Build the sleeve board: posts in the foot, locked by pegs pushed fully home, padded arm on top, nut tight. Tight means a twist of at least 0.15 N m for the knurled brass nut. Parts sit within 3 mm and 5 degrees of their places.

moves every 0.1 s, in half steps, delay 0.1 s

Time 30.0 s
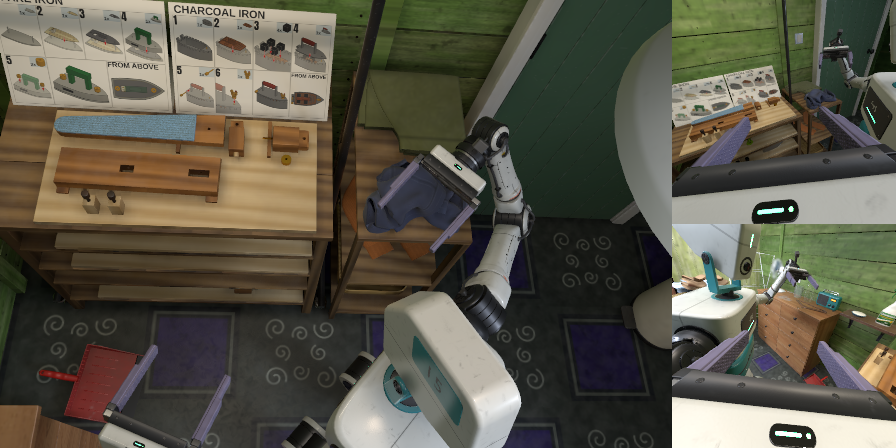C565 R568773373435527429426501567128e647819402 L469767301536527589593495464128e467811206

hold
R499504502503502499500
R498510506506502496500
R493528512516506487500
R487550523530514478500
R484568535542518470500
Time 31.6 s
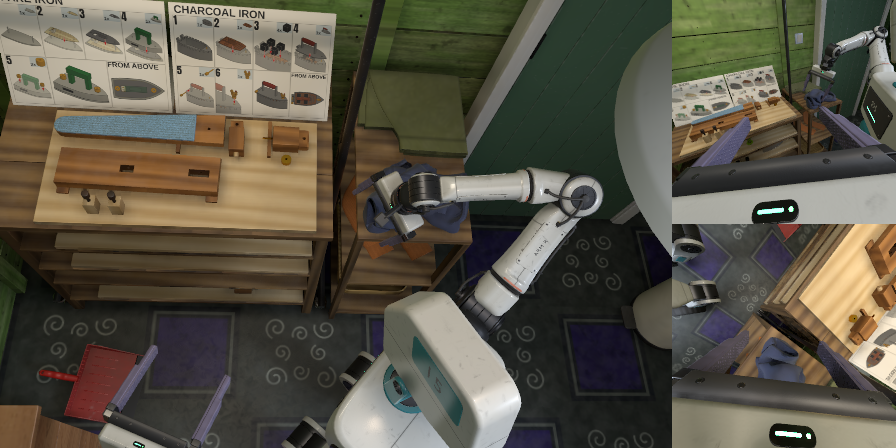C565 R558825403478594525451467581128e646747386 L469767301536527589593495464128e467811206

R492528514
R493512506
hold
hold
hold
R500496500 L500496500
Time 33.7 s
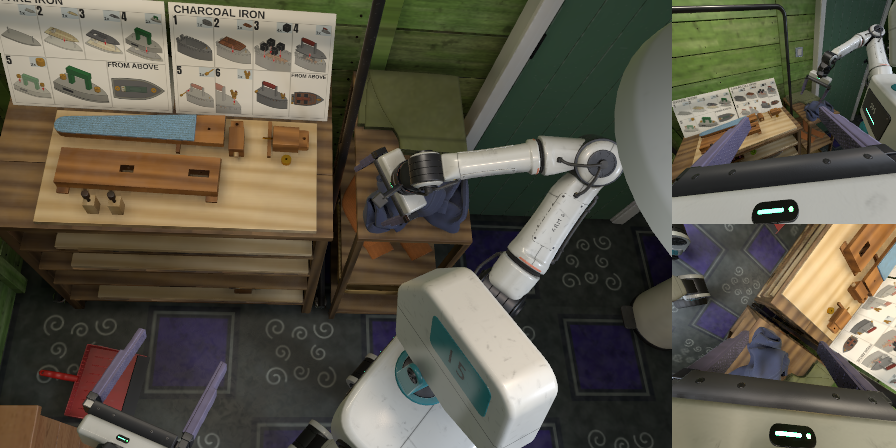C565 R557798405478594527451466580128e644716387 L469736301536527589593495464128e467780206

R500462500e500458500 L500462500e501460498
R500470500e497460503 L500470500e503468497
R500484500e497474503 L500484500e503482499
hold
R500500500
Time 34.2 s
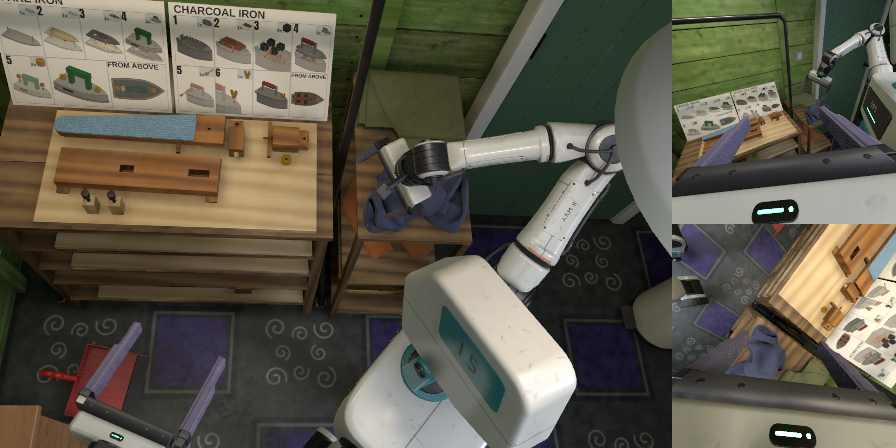C565 R557791405479594527451466580128e644708387 L469728301536527589593496464128e467773206

hold
L500498500
hold
B503500504
B515500515
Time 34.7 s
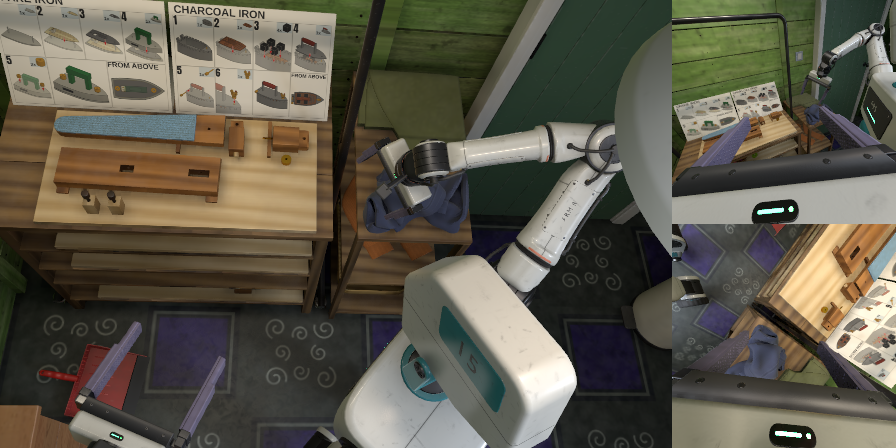C565 R557791405478594527451466580128e644708387 L469728301536527589593495464128e467773206

B530501531
R492502503 L492504503 B543502544
L493504501 B549502551
B548502550
B539501541
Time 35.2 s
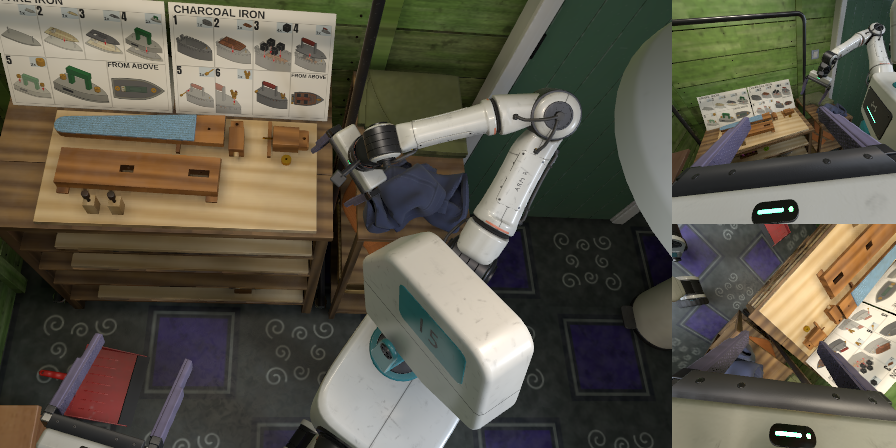C565 R527791411475594524441466574128e616708405 L454729297524527593597495476128e464773203

B524501525
hold
R507496499 L507496499 B501500494
R507498499 B501500484
B504500476
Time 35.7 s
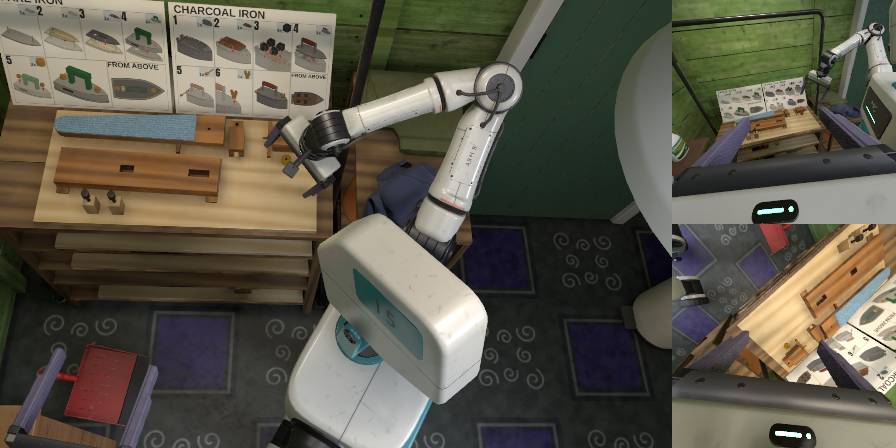C565 R509790414474594522436466569128e597708414 L444728294517527595598496483128e461773201

B506500468
L499500502 B509500460
R502500501 B510499452
B511499445
B512499438
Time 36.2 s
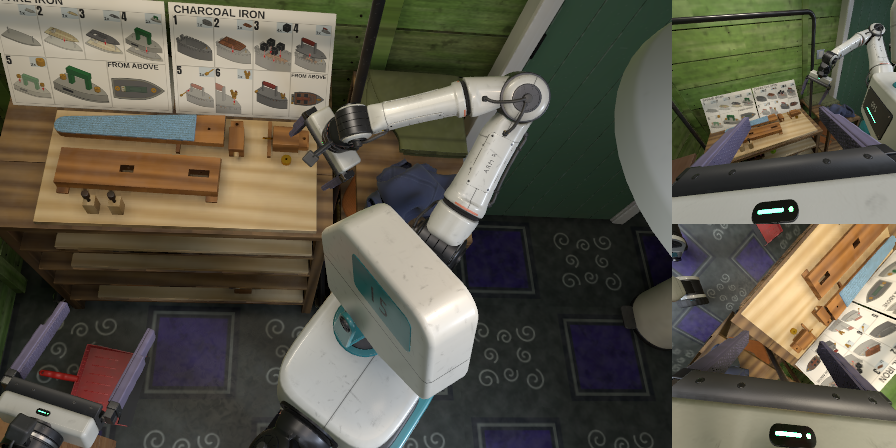C565 R522791421477594525446466577128e610708410 L441728312530527592595495470128e446773217

R502500501 B513500433
R502500501 B514499428
B515499425
B516499422
L502500501 B516499421
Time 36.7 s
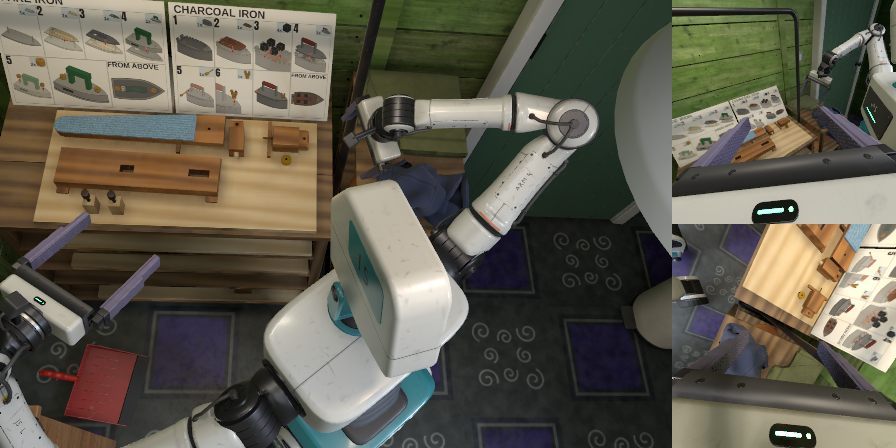C565 R549791431484594530468466588128e631709397 L443728346553527580584495446128e422773254

B515499420
B515499420
B515499422
B515499424
B514499428
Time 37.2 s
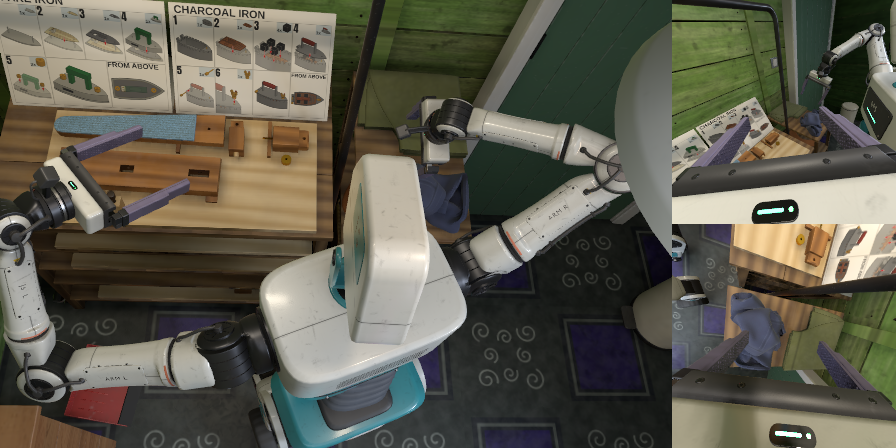C565 R582791432494594534496466594128e650709375 L455728384575527561564495423128e408773302

B513499432
B512499438
B511499444
B510499451
B508500458
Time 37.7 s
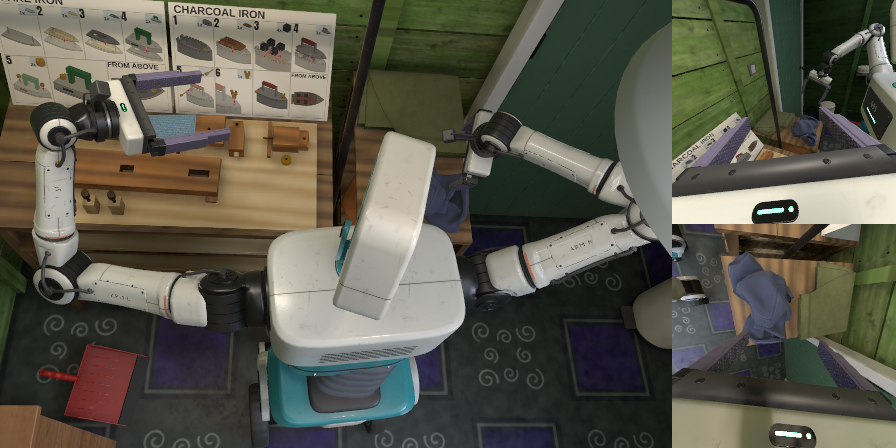C565 R609791426502594534520466592128e661709353 L474728411588527540543495410128e407773344

L498500499 B506500466
R498498499 B505500475
B503500484
R499500502 L498500499 B501500493
R497500501
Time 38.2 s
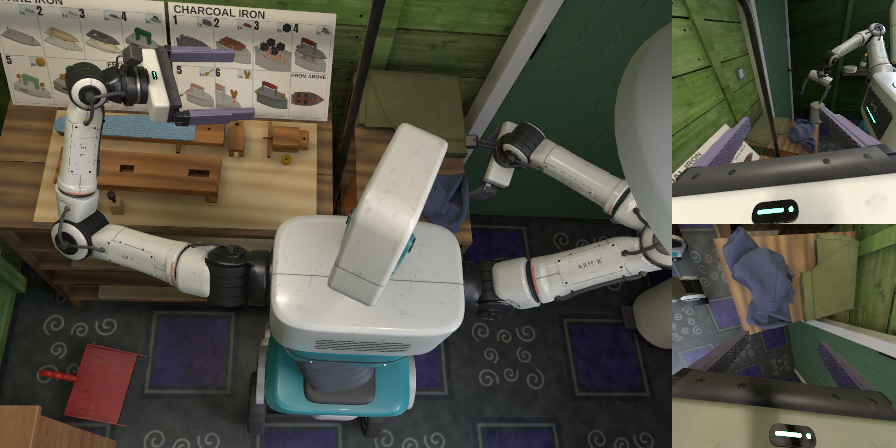C565 R621791421507594534530466589128e663708343 L485728422592527529532495405128e411773363

hold
hold
hold
hold
hold
L495508502490496503494
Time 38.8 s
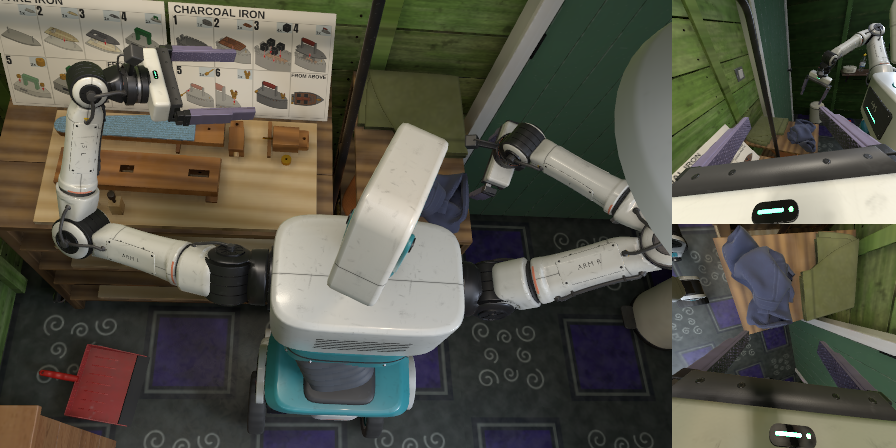C565 R621791421507594534531466589128e663708343 L485728422592527529532495405128e411773363

L488518504479492504500
L481534505464486509500
L473550508449480514500
L466558510441472517500
L461562510441466517500
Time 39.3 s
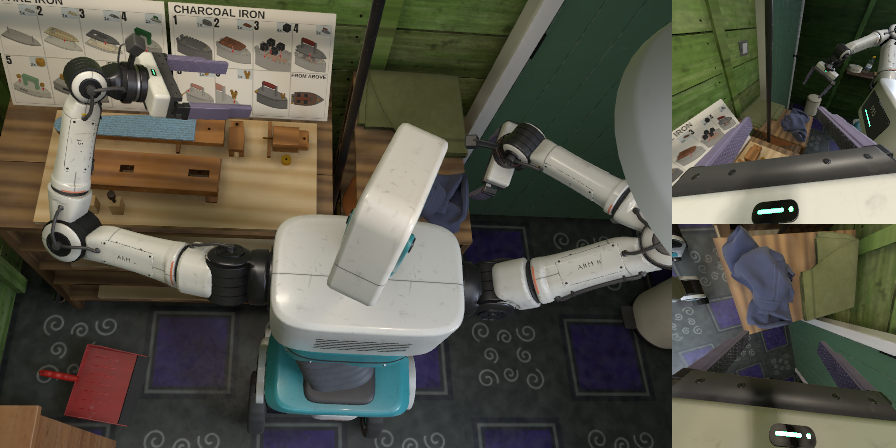C565 R621791421507594534531466589128e663708343 L481736423586541529542473413122e408766359

L460564510443462518500
L460566510445460519500
L461564512447456520500
L459566511451454521500
L458566509455450521500
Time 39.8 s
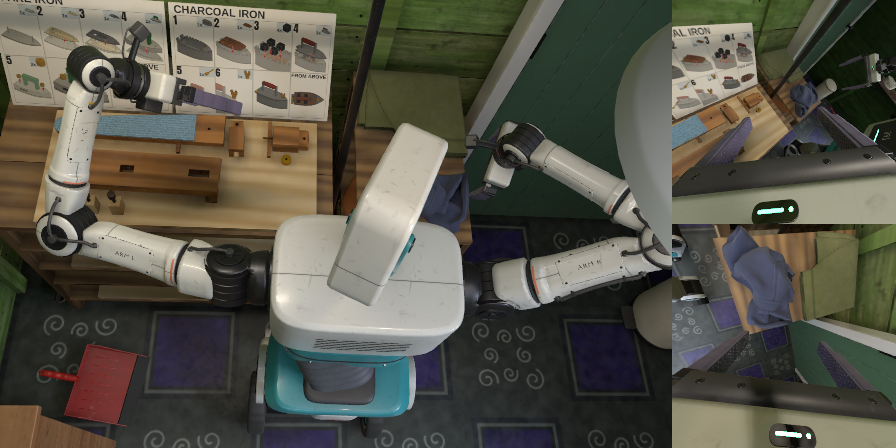C565 R621791421507594534531466589128e663708343 L470753426566570527573446458122e408761360

L458566509457448521500
L457568511461444521500
L457568511465442523500
L453568509467442523500
L453568509471440523500e501496507
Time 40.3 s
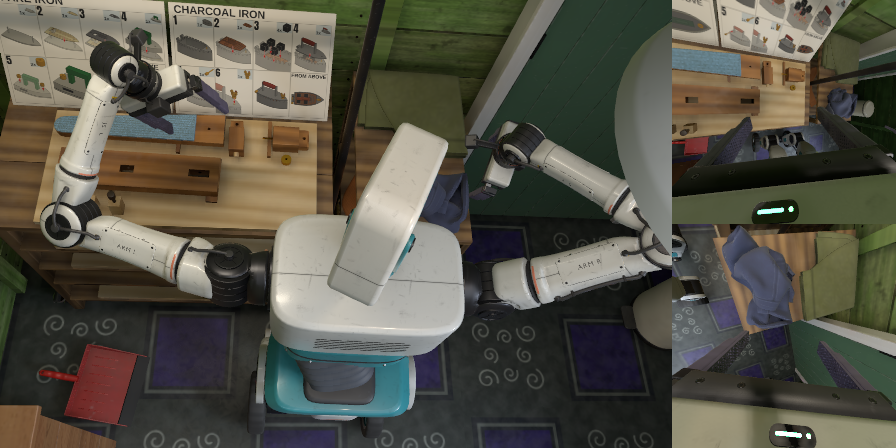C565 R621791421507594534531466589128e663708343 L458772429537590521588458522122e409761363

L453570509477438525500e502496505
L451572508481438527500e504504510
L451576510484436528500e506510513
L450578512489436528500e506506513
L448580511493436529500e504504510
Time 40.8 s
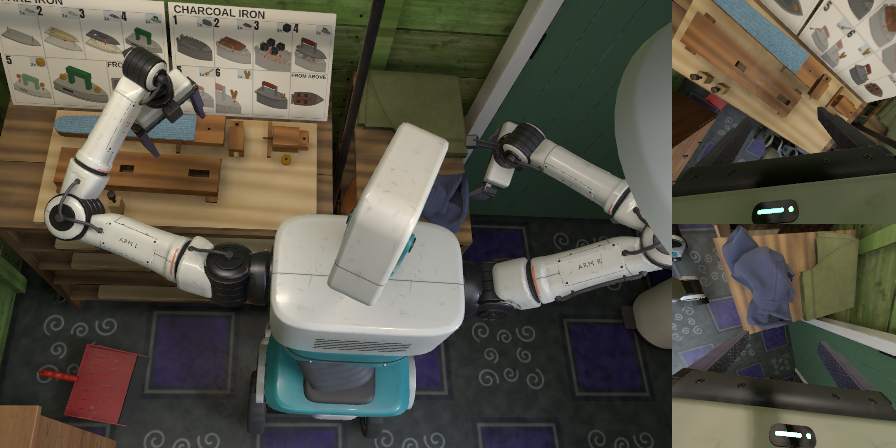C565 R621791421507594534531466589128e663708343 L445792432504599512564488576122e410762366

L444584512496436531500
L441596513501440530500
L438604514505446530500
L443600514506460522500
L454592512504478512500
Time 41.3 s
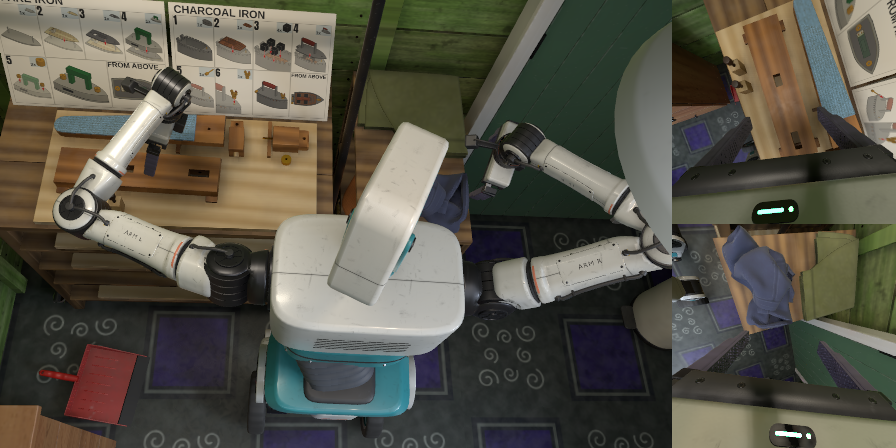C565 R621791421507594534531466589128e663708343 L429817435471596502512502599122e412767369

L467576508502490505500
L476558506
L486534503
L495516502
hold
